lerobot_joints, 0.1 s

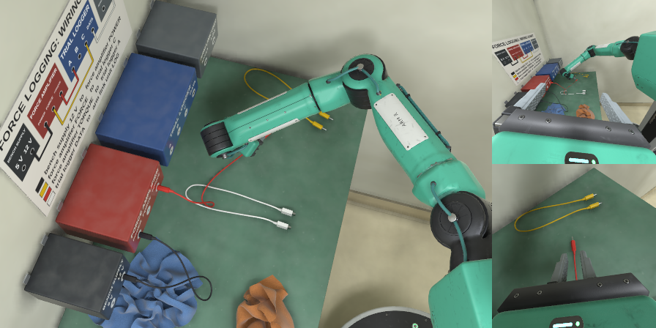R joints 47 74 -68 84 -119 105 152, 409 -682 893, -51 -41 -76, -62 78 -1, 25. L joints 60 25 -20 103 -64 84 -49, 526 72 1347, -21 -95 -24, -90 28 -33, 110. Torso joints 705. Camera 523 45 2266, -5 -42 -90, -99 12 0
{"right_j1.pos": 47.0, "right_j2.pos": 74.4, "right_j3.pos": -67.7, "right_j4.pos": 83.9, "right_j5.pos": -118.8, "right_j6.pos": 105.2, "right_j7.pos": 151.8, "right_grip.pos": 22, "left_j1.pos": 60.1, "left_j2.pos": 24.9, "left_j3.pos": -20.2, "left_j4.pos": 102.8, "left_j5.pos": -63.5, "left_j6.pos": 84.2, "left_j7.pos": -49.0, "left_grip.pos": 100, "t1.pos": 705.2}

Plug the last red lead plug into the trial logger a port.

{"right_j1.pos": 46.6, "right_j2.pos": 74.4, "right_j3.pos": -67.8, "right_j4.pos": 83.5, "right_j5.pos": -118.7, "right_j6.pos": 104.7, "right_j7.pos": 151.6, "right_grip.pos": 22, "left_j1.pos": 60.1, "left_j2.pos": 24.9, "left_j3.pos": -20.3, "left_j4.pos": 102.8, "left_j5.pos": -63.6, "left_j6.pos": 84.2, "left_j7.pos": -49.0, "left_grip.pos": 100, "t1.pos": 705.1}
